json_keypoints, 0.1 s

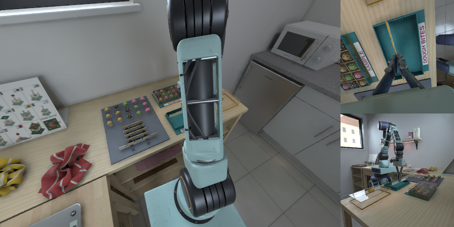R 461 -164 62, 0 -2 -100, -100 -10 0, 2. Base. Camera -7 108 626, 62 -23 -75, -35 -93 0
{"arm": {"points": [460.9, -161.7, 182.0, 472.1, -162.7, 62.0, 450.2, -164.8, 62.0]}, "base": [0.0, 0.0, 0.000]}

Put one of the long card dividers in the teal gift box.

{"arm": {"points": [463.9, -161.9, 179.0, 474.3, -162.9, 59.0, 454.4, -164.9, 59.0]}}
